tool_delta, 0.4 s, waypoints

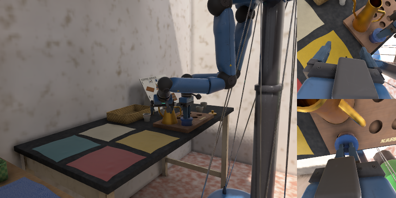R 223 378 1398, 0 100 0, 60 0 80, 18. L 61 308 1267, -6 74 67, 100 0 9, 94. Base. Camera 1255, -1 18 98, 100 3 0

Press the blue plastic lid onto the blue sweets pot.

R502498501501499499482 L499497501500500500500 B500501500
